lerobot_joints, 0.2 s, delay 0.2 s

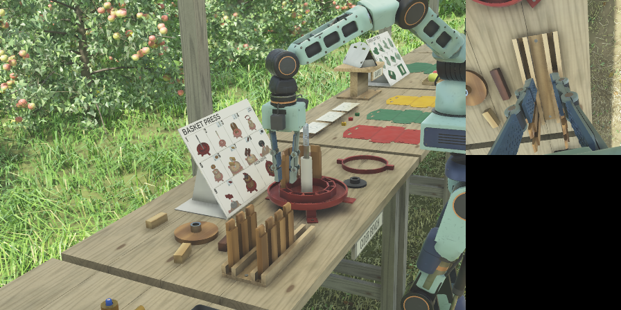R joints -76 54 -29 65 25 67 132, 340 549 1002, 1 0 -100, -100 -9 -1, 27. Torso joints 425. Base. Camera -280 1793 1509, 50 -81 -31, -86 -51 -6
{"j1.pos": -75.6, "j2.pos": 53.6, "j3.pos": -28.9, "j4.pos": 65.0, "j5.pos": 24.7, "j6.pos": 66.9, "j7.pos": 132.0, "grip.pos": 19, "t1.pos": 425.3, "forward.pos": 0.0, "left.pos": 0.0, "turn_left.pos": 0.0}

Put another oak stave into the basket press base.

{"j1.pos": -77.1, "j2.pos": 60.6, "j3.pos": -28.7, "j4.pos": 54.2, "j5.pos": 26.3, "j6.pos": 70.2, "j7.pos": 142.6, "grip.pos": 19, "t1.pos": 425.4, "forward.pos": -0.1, "left.pos": 0.1, "turn_left.pos": 0.0}
